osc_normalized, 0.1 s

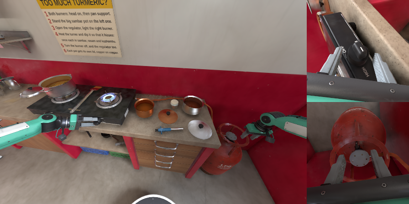R 496 -635 749, 8 -2 -100, 18 98 0, 48. L 560 367 851, 40 -78 -48, 10 56 -82, 60. Base. Head -1 40. Camera 139 -2 1368, 76 -1 -65, -2 -100 0

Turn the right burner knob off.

[0.000, 0.000, 0.000, 0.000, 0.000, 0.000, 0.12, 0.008, -0.019, -0.012, 0.000, 0.000, 0.000, -0.08, 0.000, 0.000, 0.000, 0.000, 0.000]
